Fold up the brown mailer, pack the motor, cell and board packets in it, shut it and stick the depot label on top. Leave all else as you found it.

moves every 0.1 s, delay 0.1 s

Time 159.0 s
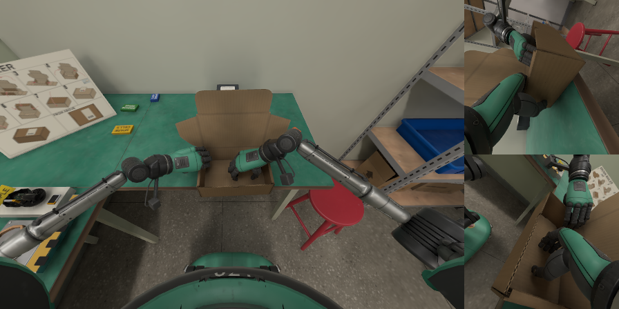C552 R513624319500600508400500501045t515517625i521578626m504576625r488577622l472578609e597583262 L473619330516577562403522497006t516455623i521435624m504434625r488432621l473428609e388578239 E500546

Lt504478489i500509497
Ri500497500
Rt500503500 L500499502500499499500t504481491i500507498
L501501501500499502500t503485494i500504499m500505499r500505499l499504500
L502504501500499505500t503488496i500502500m500503499
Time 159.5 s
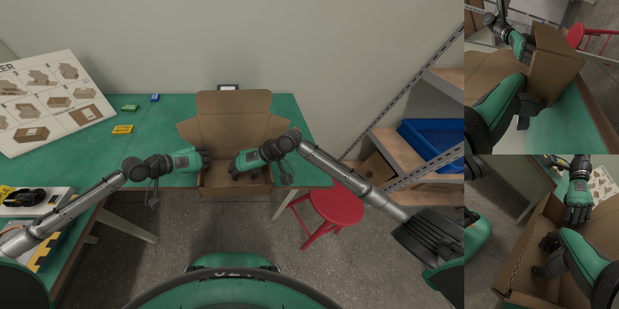C552 R513624319500600508400500501044t515517625i521577626m504576625r488577622l472578609e597583262 L474619331515577562402521497005t516455623i521436624m504434625r488432621l473429609e389578239 E500546

Rt500503499 L502506501500499507500t503490496i500501500
Ri500497499 L502509500500499507500t503491497m500502499
Rt501504499 L503512500499499507500t502492497i500501500
L503514500498499508500t503493498m500501500
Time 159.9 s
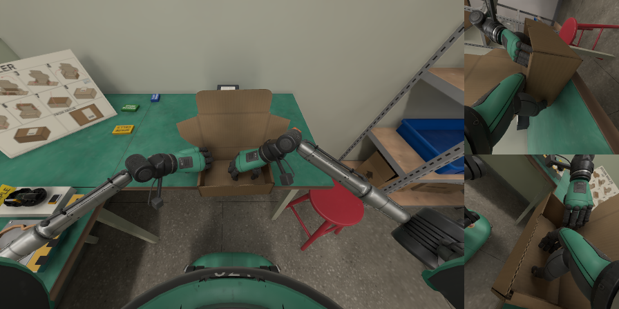C552 R513624320500600508400500501045t514516624i521577625m504576625r488577622l472578609e597583262 L474620331506577563401512496005t516456623i521436624m504435624r487434621l472431609e391580240 E500546

Ri500497500 L504516500498499508500t504494498i500501500
R502511501 L504516500498500508500i500500499r500502500
Rt502505500 L503514500498500506500t502491496i500499500r500499501
L502513500r500499501
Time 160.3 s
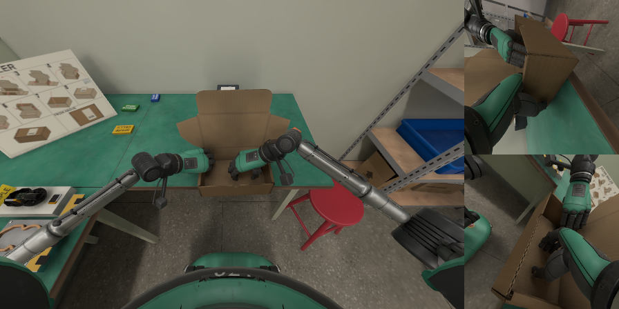C552 R513624320500600508400500501045t514516624i521576625m504576625r488577622l472578609e597583262 L475622331498578562400501495007t514458624i521436624m504435624r487436621l472432609e394583242 E500546

Rt502506500 Lt502491497
Li500499500r500501500
hold
R503509501t502503501i500501501m500504500r500504500l500504500 Lt504489496i500501500m500501500
R503495503t502496501i501508501m500509500r500510500l500509500 L502510500t504484493i500504499m500502499r500502500l500501500
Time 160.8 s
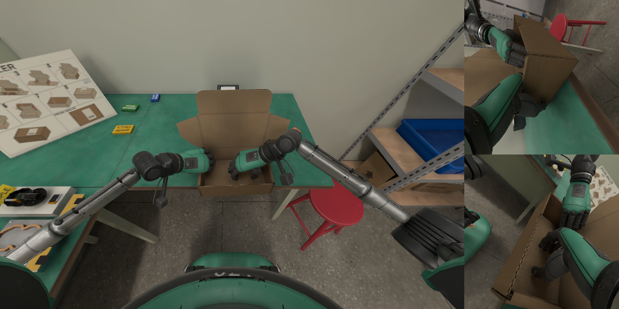C552 R513624320500600508400500501045t514516624i521576625m504576625r488577622l472578609e598583262 L475622331498579562400501495008t513458623i521434624m504435625r487435621l472432609e394583243 E500546

R504478505t503490501i501514501m500512500r500512500l501510500 L503509500499500502500t504483493
R503463507499499500500t501488500i500512500r500509500 L504508499i500503499m500503499
R503460506t499492499i500505499 L504506498499500501500r500502499l500501500
R503460506t498496499l500502499 L504505498
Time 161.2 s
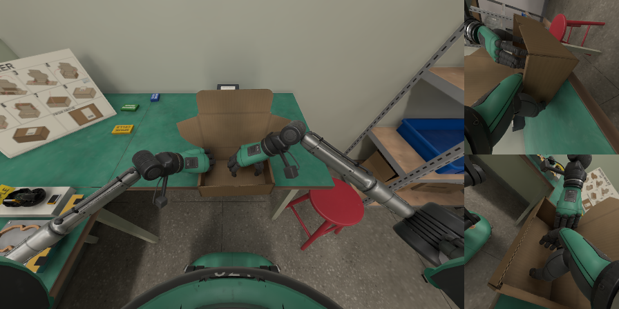C552 R514615320500600507400500501065t517508625i521589626m504588625r488588622l473589609e598581264 L475622330497579561400500495005t513457623i521436624m504436624r487436622l472433609e394583242 E500546

R502463505 L503504498499500501500
R501477503 Ll500501500
R501492501
L501504497i500504499
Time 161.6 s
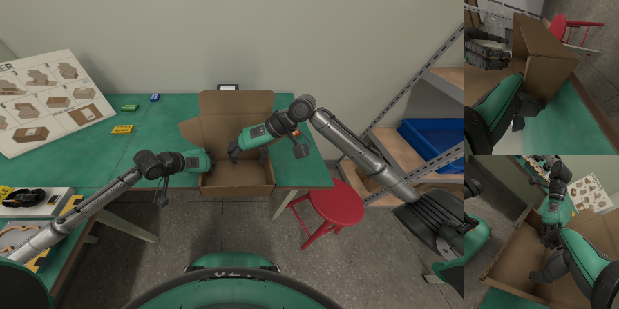C552 R515601322500600507400500500069t515505624i521589625m504589625r488590622l473588609e598577269 L475622330497580560400500495005t513456623i521436624m504435625r487435621l472434609e395583242 E500546

Ll500501500
R500501500
R503500500 L500504499
R520495500 L497504505
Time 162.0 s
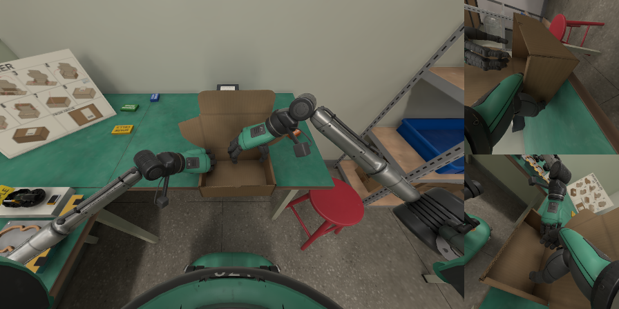C552 R515601322500600507400500500069t515505624i521589625m504589625r488590622l473588609e598577269 L476622330497580560400499495005t513456623i521436624m504435625r487435621l472435609e395584242 E500546

R539489500 L494504513
R547488500500502500500 L489504522m501504498
R548490501500504501500 L486504528
R548494502501507502500 L484504532499500500500e506500516
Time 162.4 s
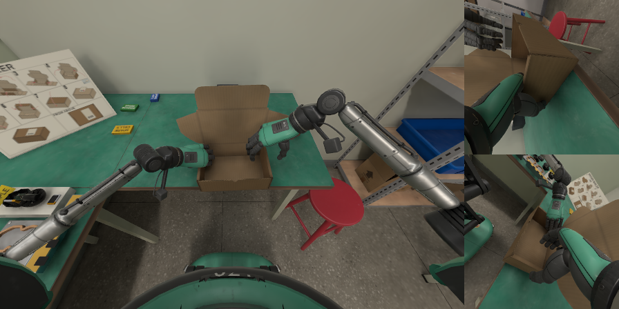C552 R531596322500600507400500503070t515505624i521589625m504589625r488590622l473588609e606573263 L473622337497580560400499495005t513455623i521435624m504435624r487435621l472435609e395583245 E500546

R548499503501511503500 L483504534e508501518
R545503504502514504500 L483504534
R542506504502515505500 L483504534
R541507504502516505500 L483504534499501500500
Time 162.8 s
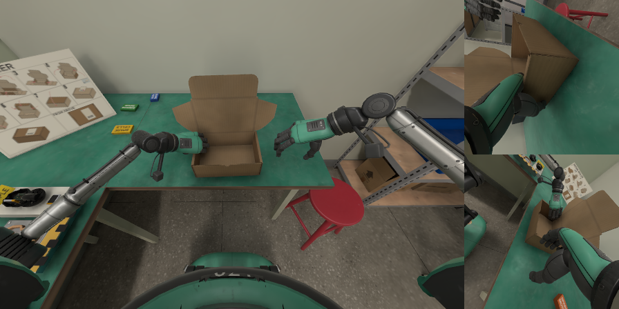C552 R551596323496599510402494519070t515505624i521589625m504589625r488590622l473588609e618565249 L466622351497580560400499496005t513455623i521435624m505435624r487435621l473435609e398582253 E500546

R539507504502516504500 L483504533
R532506503502513503500e514468477 L486504526
R524504502501510503500e511466485 L490504520
R521503502501508502500 L491504516
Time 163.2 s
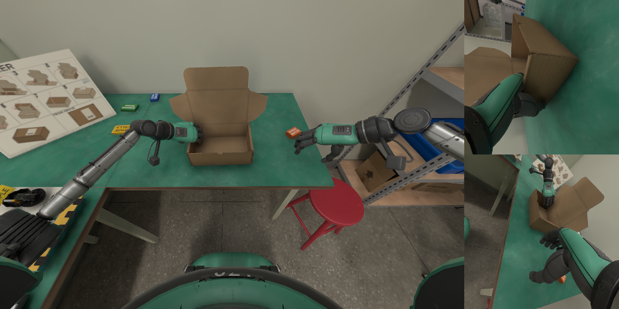C552 R566598325492599515409487539070t515505624i521589625m504589625r488590622l473588610e626553236 L461622364498580560400500497005t513455623i521435624m505435624r487435621l473435609e401581261 E500546

R521504503501508502500e505481488 L492505515500500500500
R527505504502511503500e499510480 L491505516
R534506503502513504500e495528473 L491504516
R525505501501510503500e495521480 L494505510
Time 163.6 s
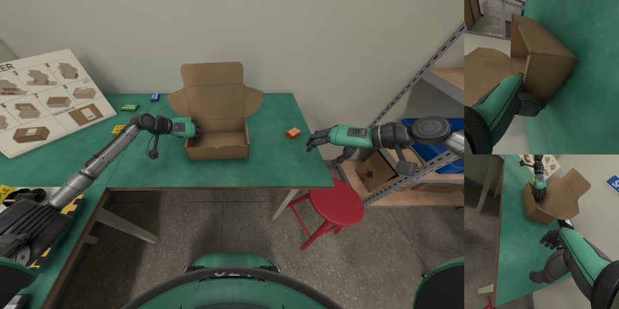C552 R576600326490598519416481551070t515505624i521589625m504589625r488590622l473588610e628547230 L458622371498580560400500497005t513455622i521435624m505435624r487435621l473435609e404581266 E500546

R509503500 L497505504t503486495i499506499
R500500501
hold
L500501501500500500500
